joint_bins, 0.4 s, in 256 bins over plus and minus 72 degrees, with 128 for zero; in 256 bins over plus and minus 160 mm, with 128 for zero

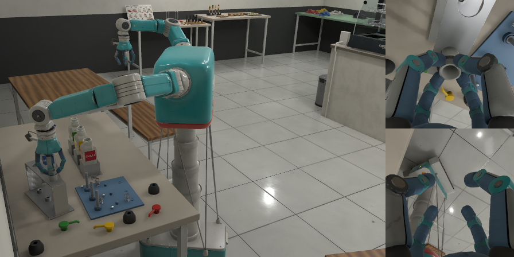R joints 84 94 -69 108 -72 94 13, 399 -423 297, -1 0 -100, -93 -36 1, 49, tips 0 -31 123, 31 0 123, 0 31 123, -31 0 123. L joints 74 95 -90 81 -73 73 -69, 411 608 163, -1 1 -100, 38 -93 -1, 20, tips 0 15 123, 16 0 124, 0 -19 123, -20 0 124. Torso joints 441. Base. Camera -155 1731 825, 7 -92 -39, -100 -8 2

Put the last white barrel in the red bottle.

128 128 128 128 128 128 128 99 128 128 128 128 128 128 128 128 128 128 128 128 138 132 135 127 127 145 128 10 128 128 128 127 128 127 128 129 128 128 128 128 128 128 128 128
